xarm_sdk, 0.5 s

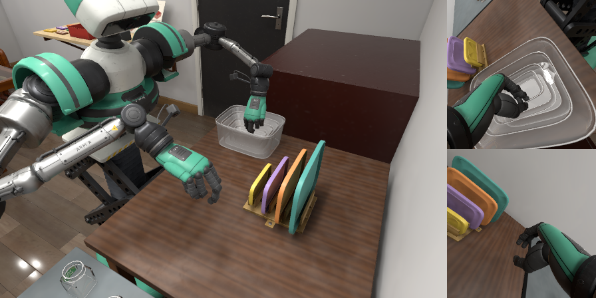R 479 -184 979, 25 1 -97, 97 5 25, 25, tips 15 27 124, 24 67 125, 6 67 125, -10 40 66, -21 39 59. L 368 317 855, -5 30 -95, -16 94 30, 0, tips 16 -38 124, 25 -50 126, 6 -53 124, -10 -43 56, -22 -42 51. Base. Camera 740 -557 1427, -40 71 -58, 87 49 0
right.set_servo_cartesian([478.6, -183.9, 978.7, 165.4, 0.2, 92.7])
right.set_gripper_position(221)
right.move_thumb(15.2, 27.0, 124.0)
right.move_index(23.7, 66.9, 125.2)
right.move_middle(6.1, 67.0, 125.0)
right.move_ring(-9.8, 40.0, 65.8)
right.move_little(-20.7, 39.2, 59.4)
left.set_servo_cartesian([368.3, 317.5, 855.0, 162.4, -0.1, -170.3])
left.set_gripper_position(0)
left.move_thumb(15.7, -37.9, 124.4)
left.move_index(24.7, -50.2, 125.6)
left.move_middle(6.1, -52.5, 123.9)
left.move_ring(-10.0, -43.4, 55.7)
left.move_little(-22.0, -42.4, 50.8)
base.move(0.0, 0.0, 0.0)

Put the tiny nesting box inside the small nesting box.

right.set_servo_cartesian([480.1, -125.0, 965.2, 166.4, 0.1, 90.0])
right.set_gripper_position(220)
right.move_index(23.7, 66.5, 125.2)
right.move_ring(-9.9, 40.0, 65.7)
right.move_little(-20.7, 39.2, 59.3)
left.set_servo_cartesian([368.6, 317.6, 854.8, 162.2, -0.1, -170.3])
left.move_thumb(20.0, -60.9, 114.8)
left.move_index(20.8, -38.9, 120.7)
left.move_middle(5.7, -45.6, 120.3)
left.move_ring(-10.1, -43.6, 55.6)
left.move_little(-21.5, -41.9, 51.1)
base.move(-0.1, -0.1, 0.0)
